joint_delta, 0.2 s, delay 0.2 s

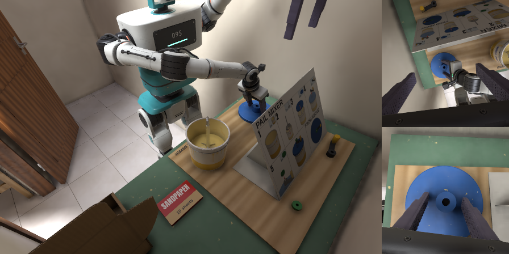R joints 92 -14 -112 66 -72 46 -14, 428 234 44, 1 42 -91, 100 -3 0, 70. L joints 138 12 -134 43 -38 107 -161, 536 211 433, 0 0 -100, 0 -100 0, 128. Torso joints 397. Camera 831 -446 657, -59 41 -70, 62 78 -7

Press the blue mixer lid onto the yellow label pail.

R498499499498499499499460
